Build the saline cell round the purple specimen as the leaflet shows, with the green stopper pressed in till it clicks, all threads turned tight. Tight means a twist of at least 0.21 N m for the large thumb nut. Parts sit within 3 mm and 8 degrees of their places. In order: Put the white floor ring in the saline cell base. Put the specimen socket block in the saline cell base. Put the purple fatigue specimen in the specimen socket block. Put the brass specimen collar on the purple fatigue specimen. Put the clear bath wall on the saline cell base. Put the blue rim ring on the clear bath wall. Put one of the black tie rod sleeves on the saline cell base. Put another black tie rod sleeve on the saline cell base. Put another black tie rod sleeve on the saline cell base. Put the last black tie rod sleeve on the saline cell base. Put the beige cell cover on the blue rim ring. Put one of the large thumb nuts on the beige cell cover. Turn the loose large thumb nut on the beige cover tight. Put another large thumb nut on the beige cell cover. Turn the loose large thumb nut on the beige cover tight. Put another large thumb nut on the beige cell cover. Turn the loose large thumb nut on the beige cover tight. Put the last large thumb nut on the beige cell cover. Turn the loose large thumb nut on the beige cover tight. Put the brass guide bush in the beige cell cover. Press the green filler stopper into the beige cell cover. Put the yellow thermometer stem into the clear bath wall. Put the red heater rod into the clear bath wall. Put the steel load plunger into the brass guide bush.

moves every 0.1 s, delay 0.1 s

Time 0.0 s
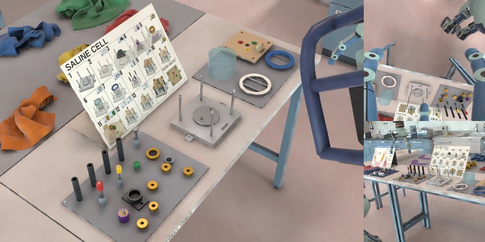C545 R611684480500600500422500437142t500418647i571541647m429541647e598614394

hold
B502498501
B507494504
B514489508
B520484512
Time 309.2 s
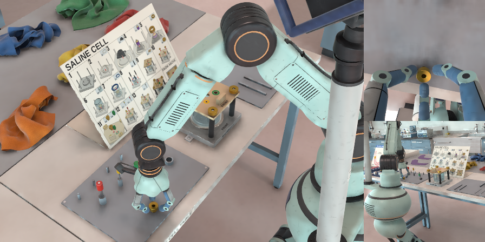C545 R477771442500600500579500562030t500478647i520512646m479512647e531639450

Rt500506500i496498500m505497500
Rt500506500i496497500m505497500
Rt500501499i496497500m500499499
Rt500505497i496498498m505497497
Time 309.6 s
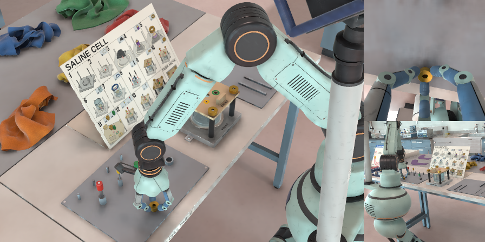C545 R477771442500600500579500562022t500483648i517510647m483511648e531639450

Rt500509495i491495495m510494494
R500499500t500510496m512493495
R500491500m511493495
R501482501
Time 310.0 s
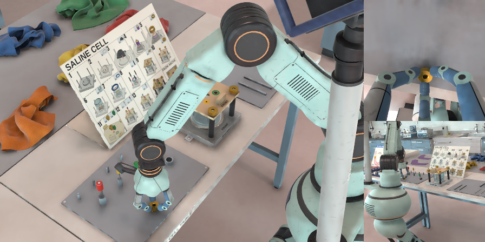C545 R477770442500600500579500562020t500484647i516510646m483510647e532638450

R504476508500499500500i491494495
R508473517500498500500i490494495
R512473528500497500500t500510495i489493494m512492493
R516474536500496500500t500511495i488493494m514491493
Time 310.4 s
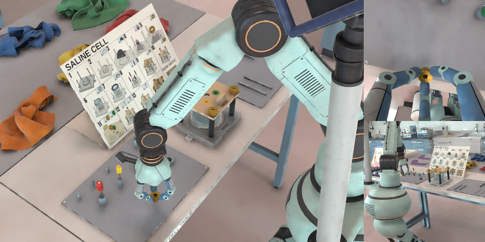C545 R479760447500600500577500564020t500484647i516510646m483510647e540631454

R519476541500494499500i487493493
R519479543500493499500
R519482544501492500500
R520483545501491500500
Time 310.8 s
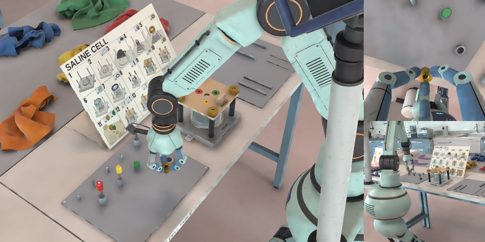C545 R488750465500600499571501570020t500484647i516510646m484510647e552624461

R520484545501491499500
R520485546501491499500
R520486547501490499500
R520487545500490499500
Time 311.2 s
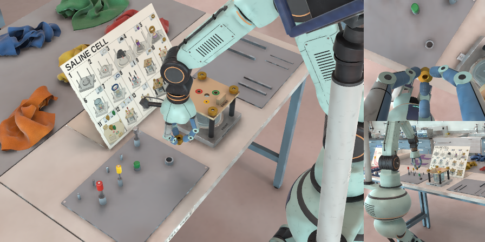C545 R497743485499600500561501579020t500484647i516510646m483510647e560621466

R520487546500490500500
R520488546501491500500
R520489546501492499500
R520491546501492499500
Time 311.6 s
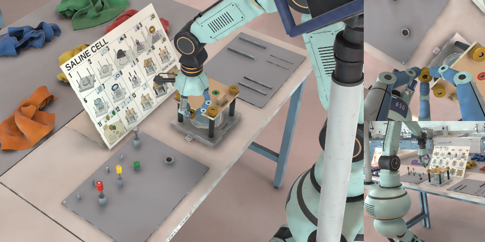C545 R506737505499600499549501587020t500484647i516510646m483510647e565620470

R519495546501492499500
R518498543501493499500
R516504536501495500500
R512510529501497500500
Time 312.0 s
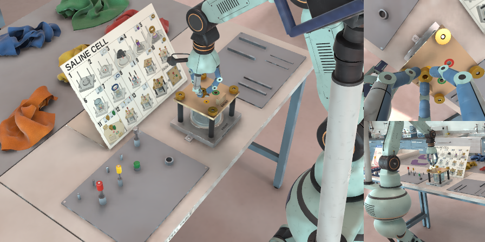C545 R514735524500600500539501592020t500484647i516510646m483510647e566621476

R507514516
R502515507
R500509501
R500503500
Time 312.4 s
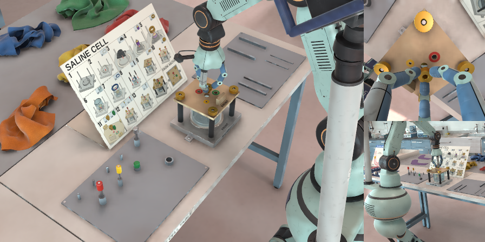C545 R517741531500600500537500593020t500484647i516510646m483510647e564624480

hold
hold
R500501499
R499502498
R499504497499500500500
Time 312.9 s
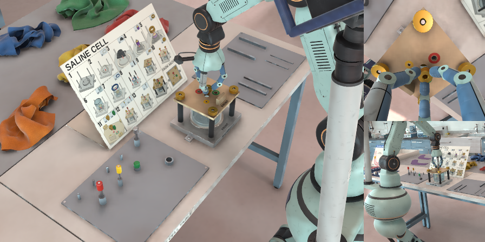C545 R517742530500600500537500593020t500484647i516510646m483510647e563624480

R499505498
R500505500
R500505500
R500505500
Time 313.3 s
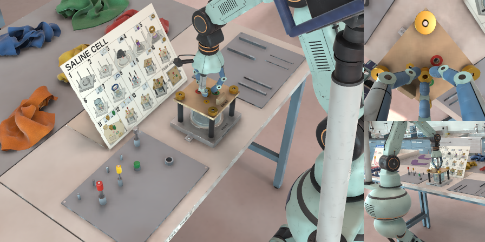C545 R517744530500600499537501593020t500484647i516510646m483510647e562625481

R500506500
R500505500
hold
hold
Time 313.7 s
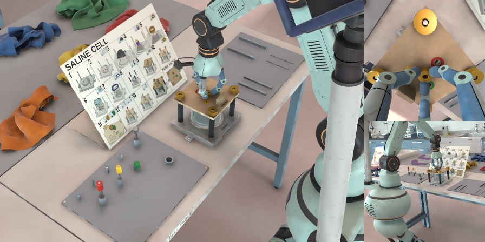C545 R517746530500600499537501593020t500484647i516510646m483510647e562625481

R500500500t500509496i491494495m511493494
R500499500t500503499i497498499m504497499
Rt500499500i501501500m499501500
R500497500t500497500i502502500m497502500
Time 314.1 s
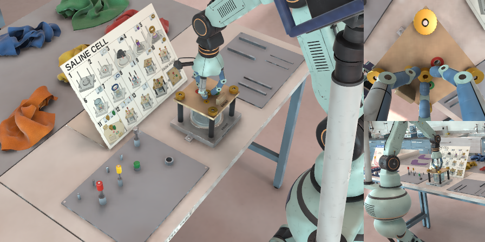C545 R517746530500600499537501593022t500483647i517510646m483511647e562625481

R500490500t500495500i504502500m496502500
R499482498t500489499i508504500m493504499
R493479493500498500500t500492500i505502501m496502500
R486481486500495500500
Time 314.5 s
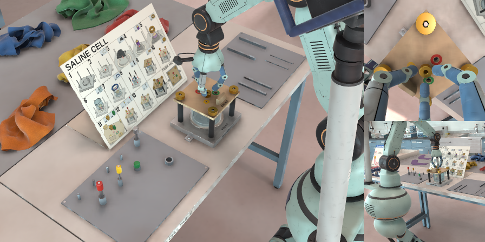C545 R516739528500600499536501593037t500474647i523513646m477514646e564623478

R476488477500492500500
R469496470500489500500m500499500
R465503465500485500500
R464508464500483500500
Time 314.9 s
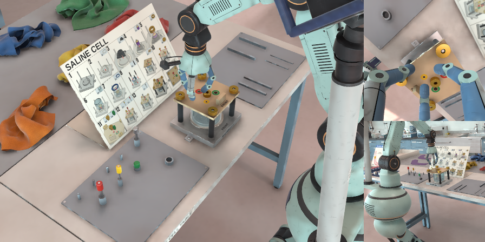C545 R503737516500600500520500598038t500473647i523513647m477514647e561623474

R464510465500482500500
R464512466499482500500
R464513466499482501500
R466515466500482501500
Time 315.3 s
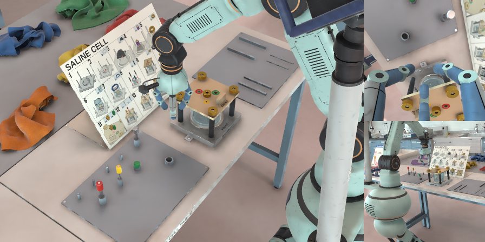C545 R487742501501600500493500600038t500473647i523513647m477513647e551627472

R465517465500482501500
R464519466499483501500
R466523467499486501500
R470526470500489501500
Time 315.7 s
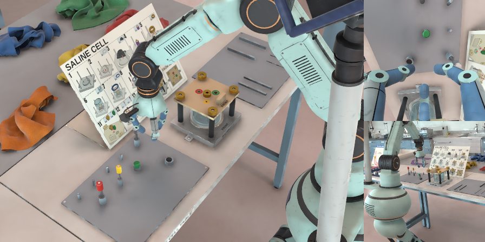C545 R472750486500600500468500595038t500473647i523513647m477513647e539634468

R477527477500492500500
R484527485500495500500
R491524492
R497518497
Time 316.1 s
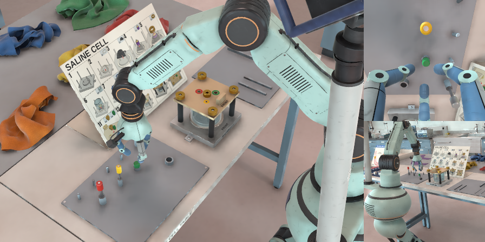C545 R464762479501600500460500592038t500473647i523513647m477513647e530643466

R500510500
hold
hold
hold
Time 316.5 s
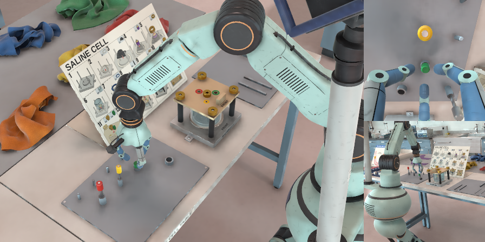C545 R464764479500600500461500592038t500473647i523513647m477513647e529644467

R499507500t500503499i496498499m503498499
R498513500t500507498i491495497m508496497
R498514501t500503499i496498499m503498499
R499512500t500506498i493496497m507496497
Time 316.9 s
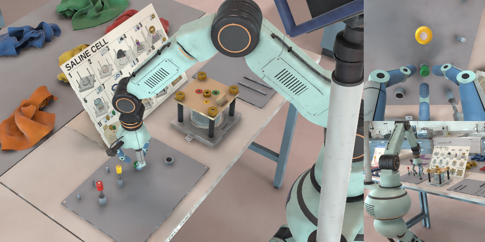C545 R463769479500600500461500592026t500478646i517510645m482511645e527646467

R500507500t500498501i503502501m498501502
hold
hold
hold
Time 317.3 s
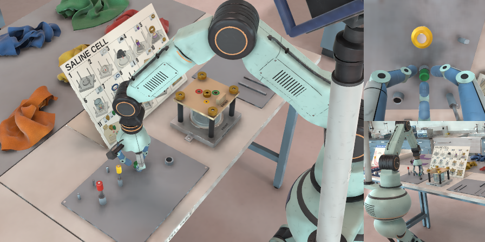C545 R463770479500600500461500592030t500476646i520512646m480511647e526647467

Rt500505500i497498501m504498500
Rt500505500
Rt500505500m505497500
Rt500505500i495497500m505497500
Rt500505500i495497500m505497500
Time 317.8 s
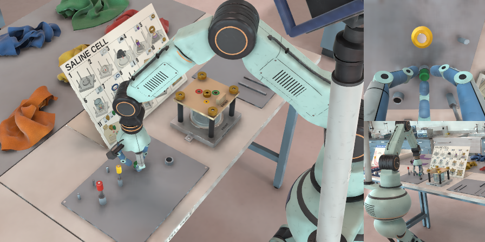C545 R463770479500600500461500592022t500481646i517510647m484509647e526647467

Rt500505500i495497500m505497500
Rt500505500i495497499m501499499
Rt500503498i495497497m505497497
Rt500509495i488493492m513492492
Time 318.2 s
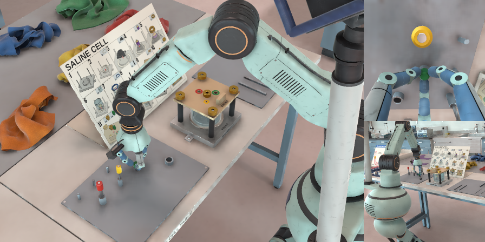C545 R463770479500600500461500592015t500485647i513508648m486508648e526647467

Rt500511493i485491490m517490490
R500496500i486492491m516491491
R500488500t500510495i487492493
R503479502500498500500
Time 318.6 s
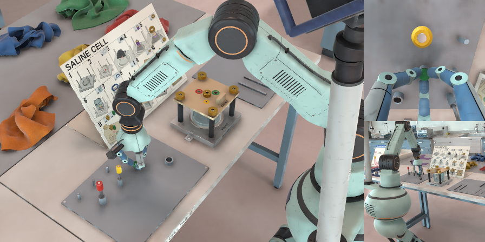C545 R463769479500600500461500592012t500486646i512507646m487507646e527646467

R508473507500497500500
R516471514499493500500
R524471522499488500500
R530474527500483500500t500511495i485492492
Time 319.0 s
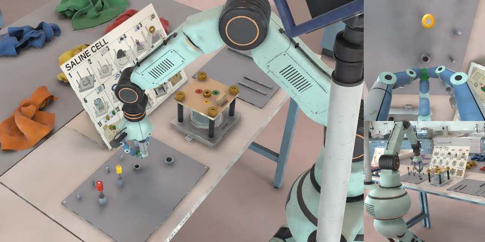C545 R468757483500600500453500588012t500486646i513507646m488507646e536637468

R533477530501479500500
R534479531500475499500t500513494i483491490m518490490
R535481532500472499500t500514493i481490489m519489488
R535483532501471499500t500515492i480489488m520489487
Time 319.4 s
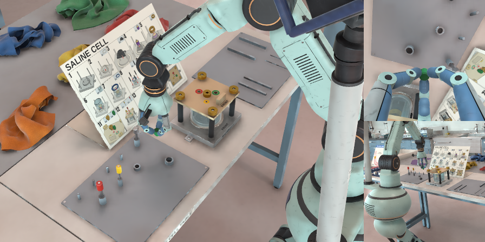C545 R483747496499600499426500568012t500486646i512507646m488507646e549629472

R536484532501469499500
R536486532500468499500
R536487533500469499500
R537487534501469499500
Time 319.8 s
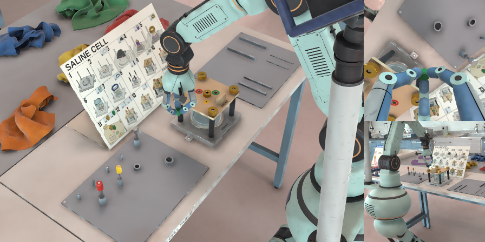C545 R499741510499600499404499527012t500486646i512507646m488507646e559623474

R537489533501470499500
R535492532500473499500
R534496531500477499500
R529501527501482499500
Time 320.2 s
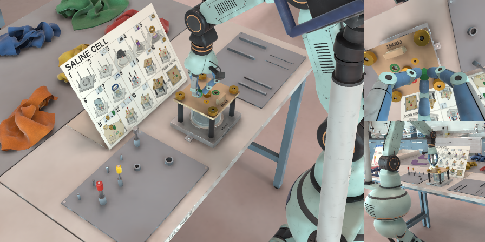C545 R515736524499600499401499485012t500486646i512507646m488507646e566621476

R524508523501487499500
R516513515501492499500
R507515507t500513493i483491490m518490489
R502512502500499500500t500511495i485493492m516491491
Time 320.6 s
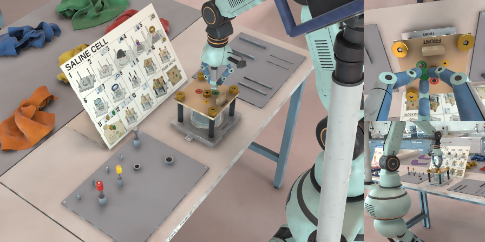C545 R524740533500600500405500469012t500486646i512507646m488507646e567622480

Rt500510495i486493493m515492492
R500501500i486493492
Rm515492491
hold
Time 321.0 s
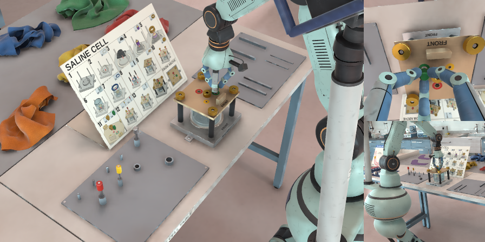C545 R524742533500600499405499468012t500486646i512507647m487507647e566623480

R500501500501500499500
R500503500
R500504500
R500505500
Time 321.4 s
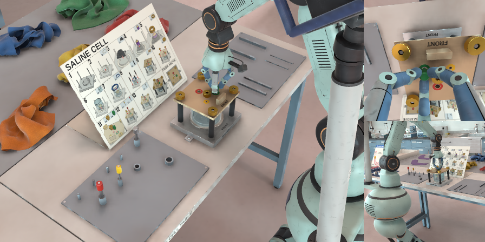C545 R524743533500600500405501468012t500486646i512507646m488507647e566623481

R500505500
R500505500
R500503500
hold
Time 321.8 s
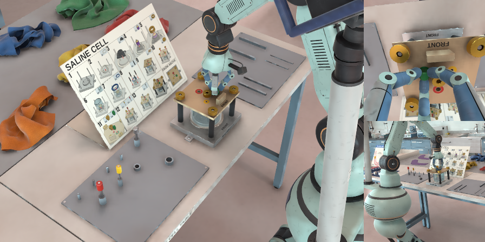C545 R524745533500600500405501468012t500486646i512507646m488507646e565624481

R500500500t500513493i483491490m518490489
hold
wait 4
R500502500
R500504500t500517490i478488485m523487484
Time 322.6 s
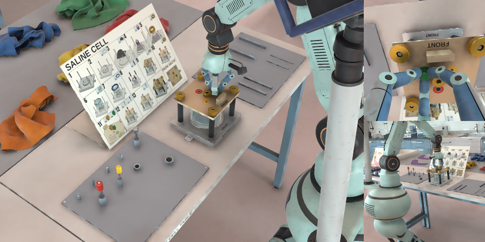C545 R524745533500600500405500468012t500486646i512507646m488507646e565624481

R500506500t500519489i476487483m525485482
R500508500t500521487i473485480m528484479
R500509500t500523485i470484477m531483475
R500510500t500524485i469482475m532482474
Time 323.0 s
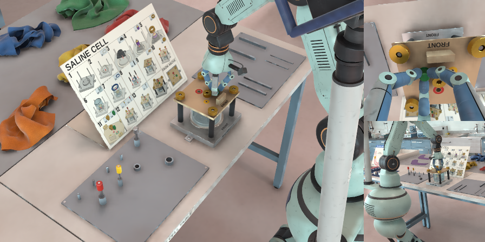C545 R524746533500600501405500468011t500487645i512507646m488506646e565624482

R500510500
hold
R500510500
R500509500
R500506500
R500504500
R500501500
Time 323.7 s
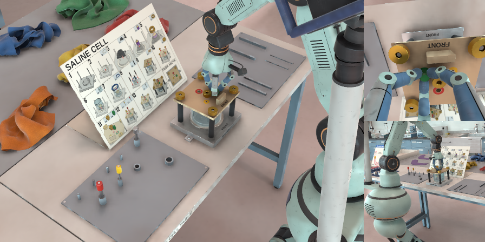C545 R524746533500600501405500468011t500487645i512507645m488506646e565624482

R500500500
R500499500
R500498500
Rt500520489i475485482m526486481
Ri474485481m527485481
Rt500522487i471484478m529484478
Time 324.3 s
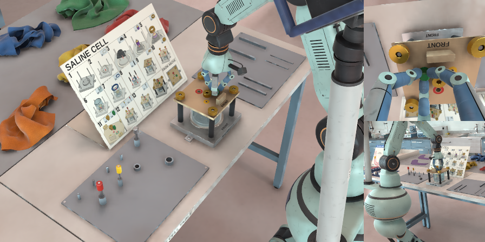C545 R524745533500600500405500468011t500487645i512507646m488506646e565624482

Rt500525484i469482474m532482474
Rt500519489i475486482m525486482
R500498500t500507497i491495495m509495495
R500496500t500499500i501500500m499501500
R500488500t500497500i503502500m497502500
R500480499t500495500i504502500m496502500
R496478494t500493500i506504500m494504500
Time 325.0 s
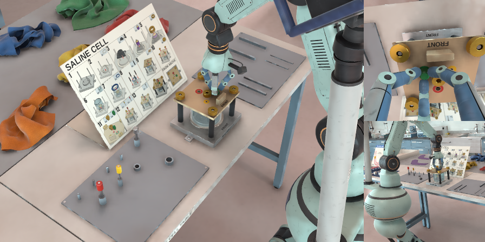C545 R524742533500600501405500468015t500484646i514508646m486507646e567622479

R490482489
R481487482
R473491474500499500500
R467496467
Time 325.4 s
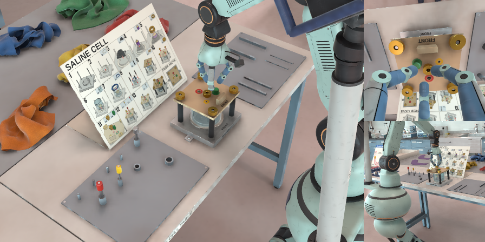C545 R518735527500600501405501468028t500478646i519511646m481511646e567621474

R464498463499499500500
R462500462499498500500
R461501462
R461501462499499501500
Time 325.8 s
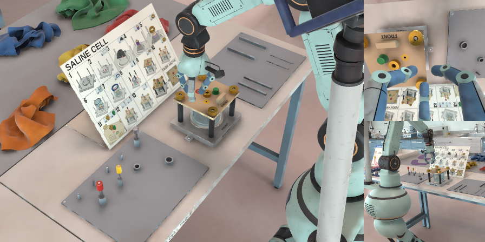C545 R502734511501600501406501466028t500478646i519511646m480511646e561622471

R462501461499498501500
R462503461
R461503462500498501500
R461504462
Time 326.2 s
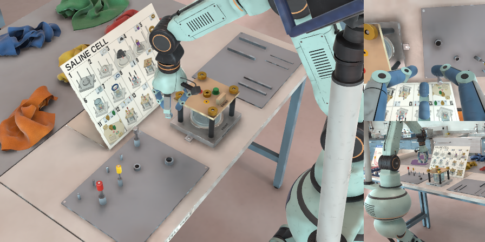C545 R485735494501600501407501464028t500478646i519511646m480511646e553625468

R462505462499498501500
R462507463
R462509463499499501500
R464512464499499501500
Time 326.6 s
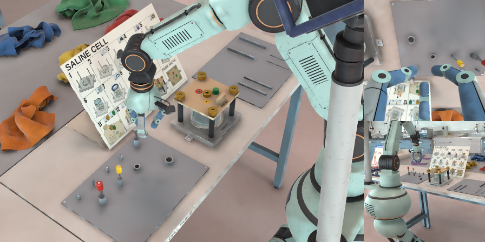C545 R466738476501600500408501462028t500478646i519511646m480511646e541632463

R467515467
R473519474500499501500
R481522481
R490521490
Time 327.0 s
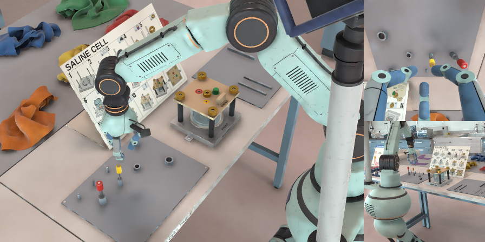C545 R455744465501600500408501460028t500478646i519511646m480511646e530640459

R496517497
R499510500
hold
hold
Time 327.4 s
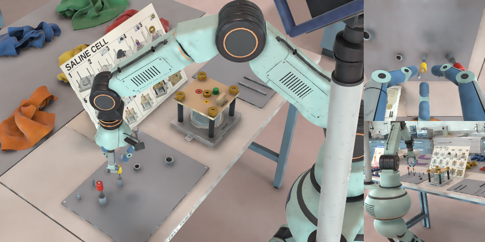C545 R453750463500600500408500460028t500478646i519511646m480511646e528643459

hold
R500508501t500501500i498499499m503499499
R500515502t500505498i492495496m509495496
R500516501t500502500i497498499m504498499
